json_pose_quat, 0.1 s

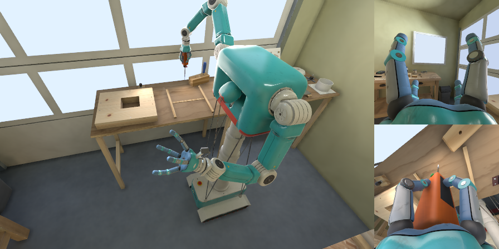R 143 -681 272, 3 -2 -100, -25 97 -3, 35, tips 0 -24 122, 25 0 121, 0 25 121, -23 0 122. L 513 280 420, 83 -24 51, -55 -53 65, 126, tips 0 73 123, 73 0 123, 0 -73 123, -73 0 123. Base. Camera 561 641 910, -23 -67 -70, -95 30 3
{"right": {"position": [0.143, -0.681, 0.272], "rotation": [0.013, -0.124, 0.992, -0.012], "gripper": 0.035, "thumb": [0.000, -0.024, 0.122], "index": [0.025, 0.000, 0.121], "middle": [0.000, 0.025, 0.121], "ring": [-0.023, 0.000, 0.122]}, "left": {"position": [0.513, 0.280, 0.420], "rotation": [0.467, 0.473, 0.140, 0.734], "gripper": 0.126, "thumb": [0.000, 0.073, 0.123], "index": [0.073, 0.000, 0.123], "middle": [0.000, -0.073, 0.123], "ring": [-0.073, 0.000, 0.123]}, "base": [0.000, 0.000, 0.000]}

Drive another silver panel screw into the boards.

{"right": {"position": [0.143, -0.680, 0.274], "rotation": [0.012, -0.124, 0.992, -0.012], "gripper": 0.020, "thumb": [0.000, 0.006, 0.103], "index": [-0.017, 0.000, 0.086], "middle": [0.001, -0.017, 0.087], "ring": [0.017, 0.000, 0.091]}, "left": {"position": [0.513, 0.281, 0.420]}, "base": [0.047, 0.001, 0.130]}
